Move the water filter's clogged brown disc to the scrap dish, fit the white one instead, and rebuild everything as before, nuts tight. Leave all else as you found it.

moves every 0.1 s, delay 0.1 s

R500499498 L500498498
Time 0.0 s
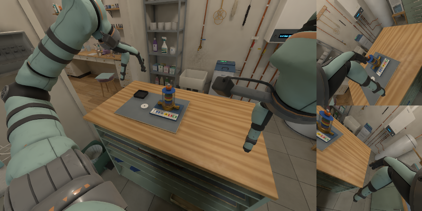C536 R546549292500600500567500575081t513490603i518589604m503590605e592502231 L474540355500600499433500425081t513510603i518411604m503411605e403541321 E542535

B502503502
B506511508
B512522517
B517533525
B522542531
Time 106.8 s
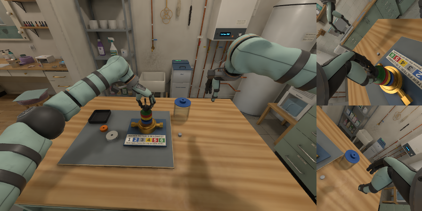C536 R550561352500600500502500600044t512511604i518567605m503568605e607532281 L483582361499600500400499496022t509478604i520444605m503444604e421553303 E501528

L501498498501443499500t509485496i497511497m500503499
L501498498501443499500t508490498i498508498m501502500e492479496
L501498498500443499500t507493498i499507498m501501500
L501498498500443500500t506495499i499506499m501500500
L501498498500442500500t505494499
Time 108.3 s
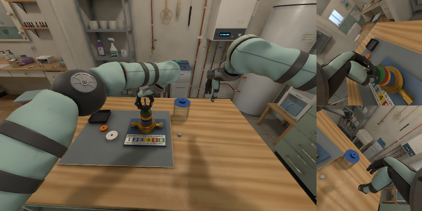C536 R550561353500600500502500600044t512511604i518567605m503568605e606532282 L483582361500600499600500491023t514478604i519442606m503444605e462529300 E501528

L498494499t502493498i499509498m500502499
L499494499t502495499i500507499m500501500
L500495498t501496499i500506499
Lt501493499i499507498
Li499509498m501502499
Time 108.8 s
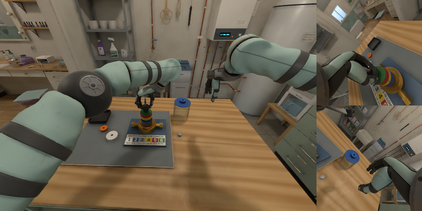C536 R550561353500600500502500600044t512511604i518567605m503568605e606532282 L483581361500600500600500494025t513480604i518442606m503443606e463528299 E501528

Lt502491498i499509497
Rt500495500i500506500m500506500 L499490498500505500500
Rt500489500i500512500m500511500 L499476498500514500500t502490498i500510497m500503499
R493500499500501501500t500485500i500515500m500515500 L497464499500521500500t502486497i500512497m500504499
R481503500500501504500 L494457498500525500500t502479494i499516495m500506498
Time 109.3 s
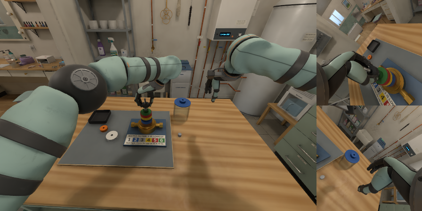C536 R550561353500600500502500600054t512506605i518573605m503573605e606532282 L483576361500600500599500484024t513479605i518442605m503443605e461524298 E501528

R467507503501502509500 L481471499500527500500i499516495
R454511505501504514500 L462498500500528499500t502482495i499514496m501504499
R446513506501505518500 L451522501499531499500t501484496i499513497
R443514506502505521500 L450538501499535500500t501486496i499512497m501503499
R444515505503505522500 L458547500500538500500t501488497i499511497m500503499e429532496
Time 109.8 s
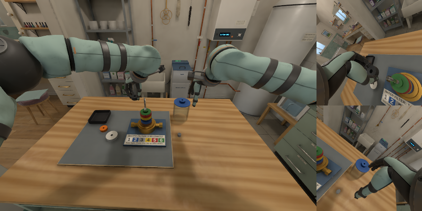C536 R530566355480598501508500600076t512495604i518583605m503584605e598536289 L469570362500600500577500436023t514479605i518443606m504444605e431515297 E501528

R445516504503505522500 L467552499500540500500t501491498i499509498m500502500e438537492
R448517503503505521500 L475554498500538500500t501492498i499507498m500501499
R451518503503505519500 L483555498500534500500t501493499
R460517503503504515500 L490548499500526500500t501494499i500506499m500500499
R474515502503502509500 L495535500500517499500t501491498i500508498m500501500
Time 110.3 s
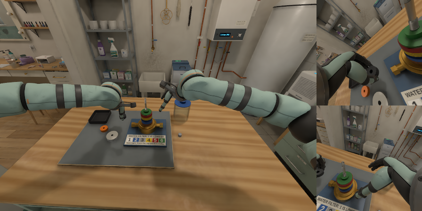C536 R500576358445583509517501598076t512495604i518583605m503584605e587549298 L452599362499600500516500401024t513480605i517443606m503444605e401534293 E501528

R487510501502501505500 L499521499500510499500t501486496i500510497m500502499
R496505500 L501509499i499511497m500503499
R500501499 L502502499500501500500t501486496
R500499498500500501500 L501500498t502482495i499514496m501504499
Lt502480494i499516495m501505499
